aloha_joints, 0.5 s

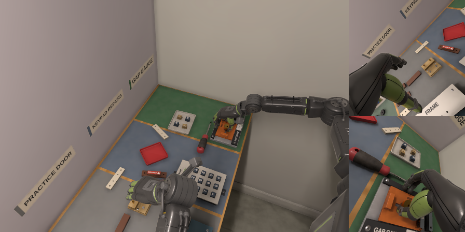R joints 94 70 -105 88 80 -43 19, 550 -424 906, 0 0 -100, 100 8 0, 41, tips 15 17 125, 24 73 125, 6 73 125, -10 40 66, -21 39 60. L joints 93 36 -68 103 64 -96 61, 525 129 1100, 0 0 -100, -100 0 0, 96, tips 15 12 123, 21 -106 124, 4 -106 125, -13 -107 122, -28 -104 102. Torso joints 401. Base. Camera 279 367 1803, 40 -57 -71, -81 -58 0
[1.625, 0.629, -1.184, 1.804, 1.117, -1.683, 1.056, 1.00, 0.015, 0.012, 0.123, 0.021, -0.106, 0.124, 0.004, -0.106, 0.125, -0.013, -0.107, 0.122, -0.028, -0.104, 0.102, 1.638, 1.224, -1.840, 1.529, 1.403, -0.743, 0.325, 0.43, 0.015, 0.017, 0.125, 0.024, 0.073, 0.125, 0.006, 0.073, 0.125, -0.010, 0.040, 0.066, -0.021, 0.039, 0.060, 0.401, 0.000, 0.000, 0.000]

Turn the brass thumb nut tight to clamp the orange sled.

[1.627, 0.630, -1.183, 1.810, 1.118, -1.686, 1.060, 1.00, 0.015, 0.012, 0.123, 0.021, -0.106, 0.124, 0.004, -0.106, 0.125, -0.013, -0.107, 0.122, -0.028, -0.104, 0.102, 1.600, 1.188, -1.794, 1.374, 1.523, -0.737, 0.152, 0.38, 0.014, 0.022, 0.124, 0.024, 0.072, 0.125, 0.006, 0.073, 0.125, -0.010, 0.040, 0.066, -0.021, 0.039, 0.060, 0.401, 0.000, 0.000, 0.000]
